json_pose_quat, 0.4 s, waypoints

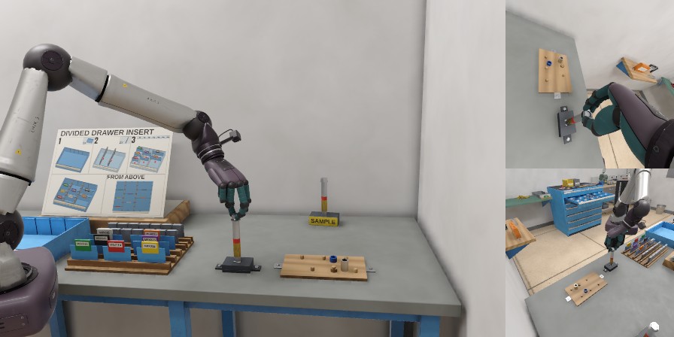R 570 36 147, 1 0 -100, 35 -94 0, 10, tips 15 35 123, 24 58 124, 7 62 125, -10 43 56, -22 42 51. Base. Camera 247 -913 473, 36 91 -21, 93 -37 -4
{"arm": {"position": [0.570, 0.036, 0.147], "rotation": [0.000, 0.984, 0.180, 0.005], "gripper": 0.010, "thumb": [0.015, 0.035, 0.123], "index": [0.024, 0.058, 0.124], "middle": [0.007, 0.062, 0.125], "ring": [-0.010, 0.043, 0.056], "little": [-0.022, 0.042, 0.051]}, "base": [0.000, 0.000, 0.000]}

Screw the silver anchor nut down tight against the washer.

{"arm": {"position": [0.569, 0.036, 0.145], "rotation": [0.001, 0.998, -0.069, 0.002], "gripper": 0.017, "thumb": [0.015, 0.030, 0.123], "index": [0.024, 0.063, 0.124], "middle": [0.006, 0.067, 0.125], "ring": [-0.010, 0.042, 0.056], "little": [-0.021, 0.042, 0.051]}}
